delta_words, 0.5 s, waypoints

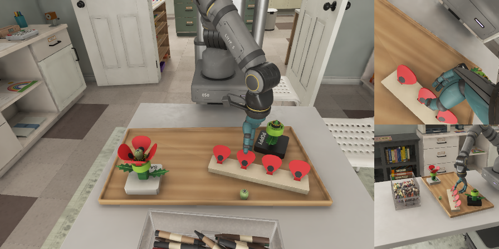R 150 450 482, -18 84 -52, 28 55 79, 28, tips 13 18 105, 18 60 105, 4 59 106. Base. Camera 518, -3 59 81, 100 5 0

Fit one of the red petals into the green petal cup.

R left 5 down 15 near 14 tipnear 8 tipleft 3 close 17t500508500i500491500m500489500 B500500500
